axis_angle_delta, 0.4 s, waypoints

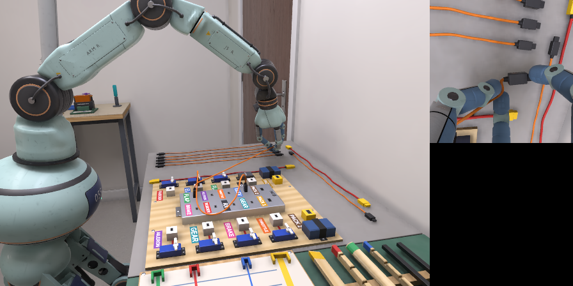R 634 15 54, 21 16 -96, 91 -39 13, 22, tips 0 -8 147, 35 21 147, -8 4 147. Base. Camera 302 -831 367, 15 94 -31, 98 -17 -4

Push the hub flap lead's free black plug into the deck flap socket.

position: -0.1 -0.2 -2.9; rotation: -0.61 0.79 0.00 14.1; gripper: 2.2; thumb: 0.0 0.0 0.0; index: 0.0 0.0 0.0; middle: 0.0 -0.1 0.0
base: 0.0 0.0 0.0
